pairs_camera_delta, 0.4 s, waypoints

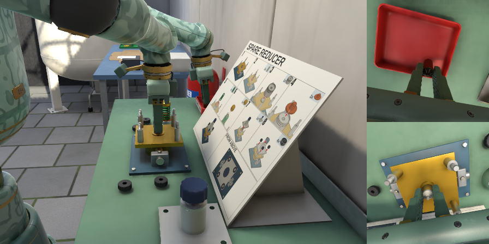R -63 8 728, -2 93 38, -13 -37 92, 19. L 78 -78 1019, 13 90 41, 13 39 -91, 19. Base. Camera 1225, 2 -92 -38

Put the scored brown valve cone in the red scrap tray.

R: position x=+0 y=+6 z=+3 rotation rx=+0.1 ry=+0.0 rz=-0.1 grip=-19 | L: position x=+0 y=+4 z=+1 rotation rx=+0.0 ry=+0.0 rz=-0.1 grip=-19 | base forward=+0 left=+0 turn_left=+0.0
